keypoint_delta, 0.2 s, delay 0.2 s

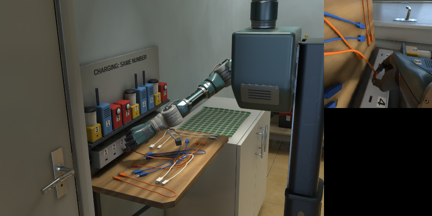R -158 562 1295, -72 60 34, -47 -7 -88, 4, tips 16 33 124, 16 59 125, 6 45 62, -10 43 55, -22 42 51. Base. Camera 625, -1 29 96, 100 3 0

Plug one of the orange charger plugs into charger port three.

R497499503499501495503502502t504534484i507469483m500499501r500500501l501499501 B500500500
